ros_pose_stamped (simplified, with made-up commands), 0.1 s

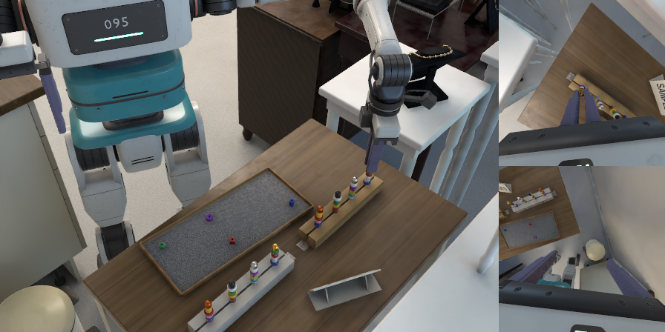R 425 -200 384, 0 0 -100, 0 -100 0, 128. L 424 490 97, 0 0 -100, 95 -31 0, 12. Camera 1153 -36 966, -66 21 -72, 30 95 0
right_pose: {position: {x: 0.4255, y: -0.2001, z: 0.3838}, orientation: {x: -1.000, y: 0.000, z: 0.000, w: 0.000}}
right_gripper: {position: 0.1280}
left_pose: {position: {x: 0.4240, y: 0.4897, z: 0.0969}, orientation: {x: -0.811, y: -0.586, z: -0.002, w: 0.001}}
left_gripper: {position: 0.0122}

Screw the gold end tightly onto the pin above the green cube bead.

right_pose: {position: {x: 0.4255, y: -0.2001, z: 0.3840}, orientation: {x: -1.000, y: 0.001, z: 0.000, w: 0.000}}
left_pose: {position: {x: 0.4240, y: 0.4897, z: 0.0969}, orientation: {x: -0.925, y: -0.380, z: -0.002, w: 0.000}}
left_gripper: {position: 0.0081}
